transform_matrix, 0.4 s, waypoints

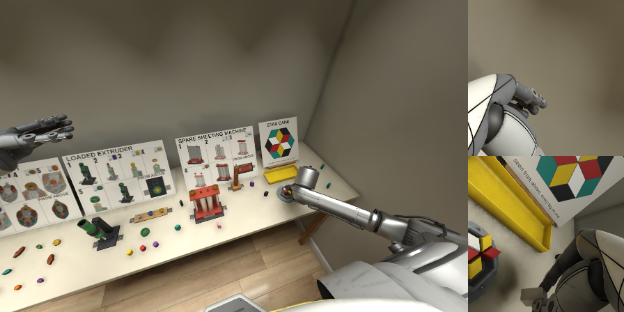R 493 -533 72, -18 -43 -88, 92 -38 0, 1, tips 17 38 134, 17 63 135, 7 47 73, -11 44 64. L 598 288 516, 44 -90 -1, -89 -44 12, 104, tips 9 10 133, 25 -112 135, 7 -113 135, -11 -113 131. Base. Camera 134 -26 730, 71 -23 -67, -30 -95 0
right matrix: 0.334 0.925 -0.181 0.493 0.819 -0.380 -0.430 -0.533 -0.467 -0.005 -0.884 0.072; gripper: 0.001; thumb: 0.017 0.038 0.134; index: 0.017 0.063 0.135; middle: 0.007 0.047 0.073; ring: -0.011 0.044 0.064
left matrix: 0.113 -0.892 0.439 0.598 0.046 -0.436 -0.899 0.288 0.993 0.122 -0.008 0.516; gripper: 0.104; thumb: 0.009 0.010 0.133; index: 0.025 -0.112 0.135; middle: 0.007 -0.113 0.135; ring: -0.011 -0.113 0.131
base: 0.000 0.000 0.000

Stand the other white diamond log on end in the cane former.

right matrix: 0.143 0.987 -0.079 0.504 0.872 -0.163 -0.461 -0.489 -0.468 -0.003 -0.884 0.115; gripper: 0.000; thumb: 0.017 0.049 0.130; index: 0.019 0.052 0.131; middle: 0.007 0.047 0.069; ring: -0.011 0.045 0.062
left matrix: 0.112 -0.892 0.439 0.598 0.046 -0.436 -0.899 0.288 0.993 0.121 -0.008 0.516
